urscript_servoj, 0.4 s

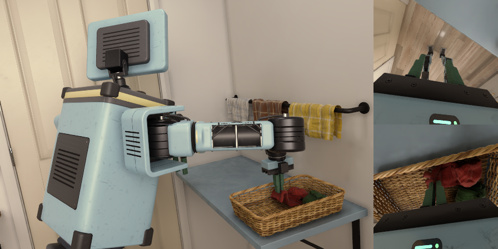R joints 107 52 -100 94 -94 77 -24, 515 -314 871, -1 0 -100, 92 -39 -1, 5. L joints 124 21 -107 123 -88 73 -87, 346 49 942, 1 0 -100, -12 -99 0, 49. Torso joints 444. Base. Camera -435 -911 1352, 65 74 -17, 73 -67 -13
servoj([1.8691, 0.9081, -1.7405, 1.6440, -1.6371, 1.3389, -0.4251]) # right
rq_move(244) # right
servoj([2.1701, 0.3665, -1.8709, 2.1529, -1.5347, 1.2774, -1.5134]) # left
rq_move(141) # left
set_torso([0.444])
set_base([0.000, 0.000, 0.0000])

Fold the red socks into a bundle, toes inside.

servoj([1.8796, 0.8921, -1.7288, 1.5917, -1.6189, 1.3563, -0.4639]) # right
rq_move(255) # right
